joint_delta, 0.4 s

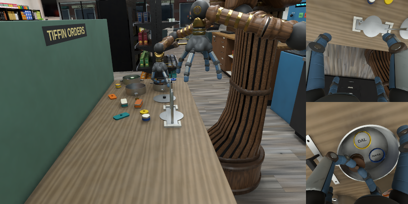R joints 43 70 -103 115 66 -86 48, 560 -103 37, 0 1 -100, 89 45 0, 14, tips 0 -17 161, 139 0 162, 0 16 161, -140 0 161. L joints 106 79 -78 133 90 -106 169, 377 539 278, 0 0 -100, 79 -61 0, 195, tips 0 110 179, 110 0 179, 0 -110 179, -110 0 179. Torso joints 347. Base. Camera 565 1531 537, 4 -93 -38, -100 -2 -5

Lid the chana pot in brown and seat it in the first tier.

R501510517513515486504504t500498501i500501500m500502501r500500500 B500500500
